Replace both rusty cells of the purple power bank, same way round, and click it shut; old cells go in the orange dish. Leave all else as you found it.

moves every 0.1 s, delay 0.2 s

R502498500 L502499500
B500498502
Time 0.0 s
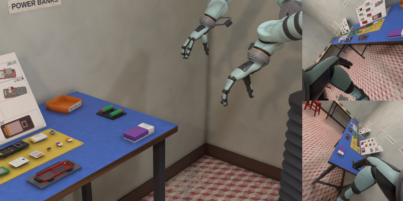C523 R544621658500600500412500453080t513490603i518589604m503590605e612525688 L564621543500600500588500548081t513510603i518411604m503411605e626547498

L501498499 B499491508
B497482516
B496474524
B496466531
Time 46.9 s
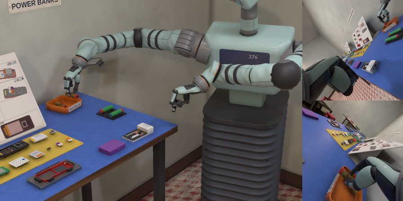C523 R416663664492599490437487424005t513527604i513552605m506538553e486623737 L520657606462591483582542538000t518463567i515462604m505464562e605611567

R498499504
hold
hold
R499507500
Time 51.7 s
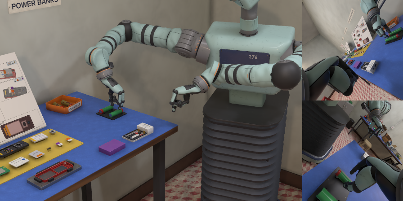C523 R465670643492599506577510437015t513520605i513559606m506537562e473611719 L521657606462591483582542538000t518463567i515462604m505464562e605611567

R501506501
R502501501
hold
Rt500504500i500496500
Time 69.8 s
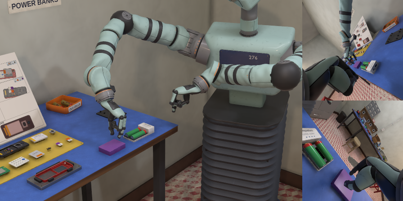C523 R469667576487598485577500436009t513524604i513555606m506535560e474590657 L520657606462591483582542538000t518463567i515462604m505464562e605611567

Rm500501501
Rm499501501
R501498501
hold
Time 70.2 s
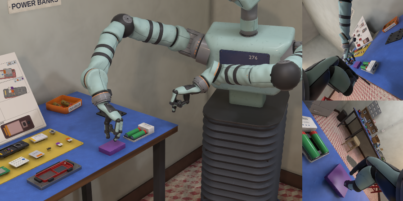C523 R467667573486598483578500437009t513524604i513555605m505537562e474591655 L520657606462591483582542538000t518463567i515462604m505464562e605611567

Rt500496501i500505502m500500504
Rt500486502i500514502m500502517
Rt500475501i502525501m499519536
Rt500471498i502526498m497546538
Rt500478497i505519497m499546525
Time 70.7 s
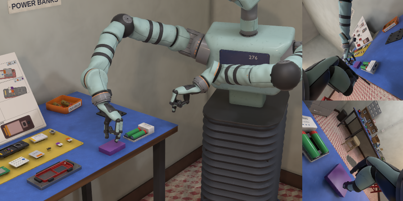C523 R467667573486598483578500437030t512511606i513570607m505539581e474591655 L520657606462591483582542538000t518463567i515462604m505464562e605611567

Rm500534508
Rm501516500
hold
R501500501t500502501i500497501m500498499
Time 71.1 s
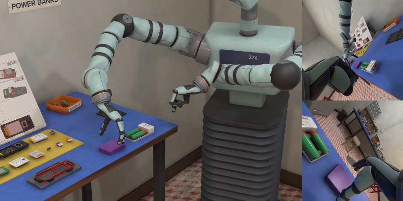C523 R467667573486597483578500437080t512490603i518588605m503586606e474591655 L520657606462591483582542538000t518463567i515462604m505464562e605611567

R501507502499500500500t500508502i500495501m500491500
R500514502t500510501m500496500
R500516502t500504501m500495500
R501513501t501503500i500501499m500497500
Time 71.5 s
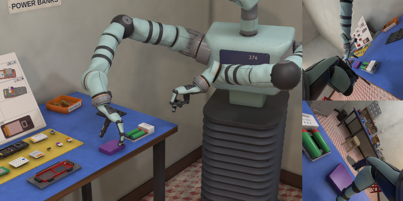C523 R467671573486597482578500437074t512495605i518582606m504582606e474593655 L521657606462591483582542538000t518463567i515462604m505464562e605611567

R502506501
Ri500503498
R501498501t500501499i500503498
Rt500501500i500506499m500499500
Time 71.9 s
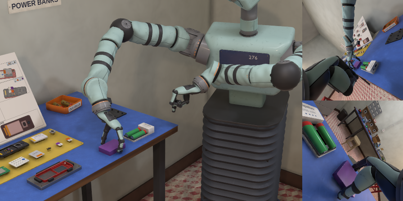C523 R467675573486597482578500437068t513499605i518579607m504579606e473595654 L520657606462591483582542538000t518463567i515462604m505464562e605611567

Rt500513501i500497500m500494499
Rt499504500i500502499m500496500
R502498501i500500499m500495500
Rt500499499i500501498m500495500
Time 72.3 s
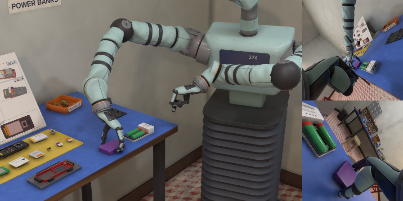C523 R467675573486597482578500437058t513506605i517579607m504575605e473595654 L520657606462591483582542538000t518463567i515462604m505464562e605611567

Rt500502499i500499499m500495500
Rt500503500i500497500m500495500
Rt500505500i500495500m500495500
Rt500499500i500495500m500501500
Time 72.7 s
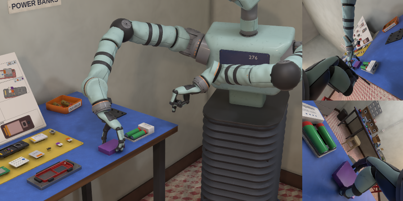C523 R467675574486597482578500437057t513505604i517579605m504571605e473595654 L520657606462591483582542538000t518463567i515462604m505464562e605611567

Ri500496500m500501500
Ri500495500
Ri500495500
Ri500495500
Rt500501500i500495500
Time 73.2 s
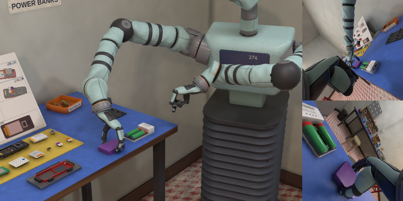C523 R467675573486597482578500437054t513505604i517572605m504571605e473595654 L520657606462591483582542538000t518463567i515462604m505464562e605611567

Rt500507500i500497500m500498500
Rt501521498i500489499m500493499
Rt502534494i500481497m500489498
Rt503536492i500477495m500488497
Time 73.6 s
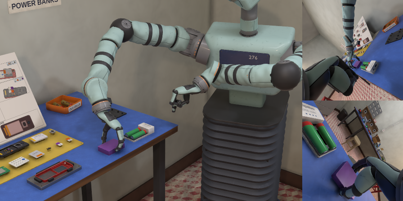C523 R467675573486597482578500437050t513506604i518569605m504570605e473595654 L520657606462591483582542538000t518463567i515462604m505464562e605611567

Rt503537491i499475494m500486497
hold
hold
Rt503537490
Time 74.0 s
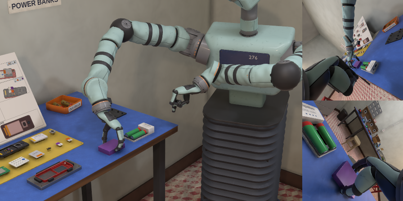C523 R467675573486597482578500437048t513508605i517568605m503569605e473595654 L520657606462591483582542538000t518463567i515462604m505464562e605611567

hold
R502496501
R503486503
R506477507
R517481520500502500500
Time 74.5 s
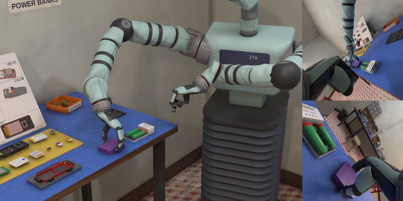C523 R467673574486597482578500437048t513508605i517569605m503569605e473593655 L520657606462591483582542538000t518463567i515462604m505464562e605611567

R529489533
R534493539501502500500
R534495539501502500500
R528496531
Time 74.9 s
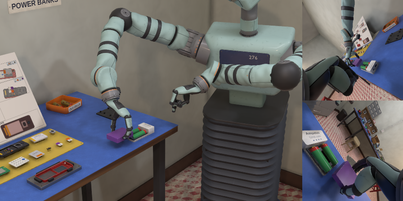C523 R477668586485597482576500435048t513508605i517569605m503569605e472585669 L520657606462591483582542538000t518463567i515462604m505464562e605611567

R520497522501501499500
R511498512
hold
R502498502
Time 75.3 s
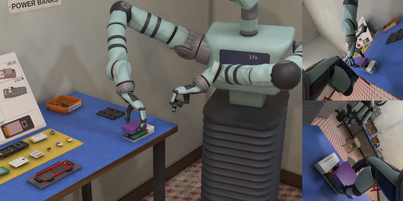C523 R486667596485597483575500433048t513508605i517569605m503569605e472582678 L520657606462591483582542538000t518463567i515462604m505464562e605611567

hold
hold
hold
hold
R502505501500498501500
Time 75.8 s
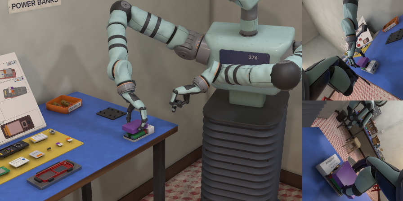C523 R486667596485597483575500433048t513508605i517569605m503569605e472582678 L520657606462591483582542538000t518463567i515462604m505464562e605611567

R502511501500497502500
R503508502
R503502502
R502502502
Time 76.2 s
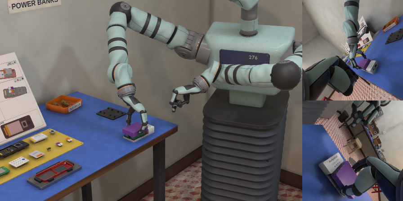C523 R486671597484597483576501435048t513508605i517569605m503569605e471583676 L520657606462591483582542538000t518463567i515462604m505464562e605611567

R502504502
R502505501
R502505501
R501505501
